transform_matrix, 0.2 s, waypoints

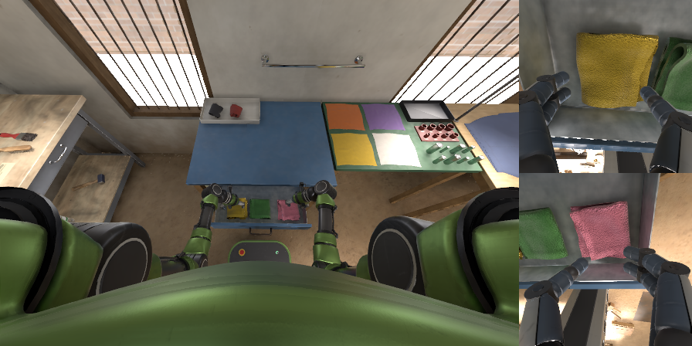R 365 -194 787, 0 9 -100, -1 -100 -9, 46, tips 0 -32 146, 12 31 146, -12 31 146. L 377 152 716, 0 0 -100, -1 -100 0, 93, tips 0 56 146, 12 -54 147, -12 -54 147. Base. Head 0 63. Camera 95 0 1705, 45 0 -89, 0 -100 0
right matrix: 1.000 -0.012 0.002 0.365 -0.013 -0.996 0.091 -0.194 0.001 -0.091 -0.996 0.787; gripper: 0.046; thumb: 0.000 -0.032 0.146; index: 0.012 0.031 0.146; middle: -0.012 0.031 0.146
left matrix: 1.000 -0.012 -0.001 0.377 -0.012 -1.000 0.003 0.152 -0.001 -0.003 -1.000 0.716; gripper: 0.093; thumb: 0.000 0.056 0.146; index: 0.012 -0.054 0.147; middle: -0.012 -0.054 0.147
base: 0.000 0.000 0.000
head: 0.001 1.101

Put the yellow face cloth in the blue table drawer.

right matrix: 1.000 -0.012 0.002 0.364 -0.012 -0.994 0.106 -0.194 0.001 -0.106 -0.994 0.787; index: 0.012 0.031 0.147; middle: -0.012 0.031 0.147
left matrix: 1.000 -0.009 -0.002 0.365 -0.009 -1.000 0.023 0.133 -0.002 -0.023 -1.000 0.719; gripper: 0.094; thumb: 0.000 0.057 0.146; middle: -0.012 -0.055 0.147
base: -0.001 0.001 0.000
head: 0.003 1.100
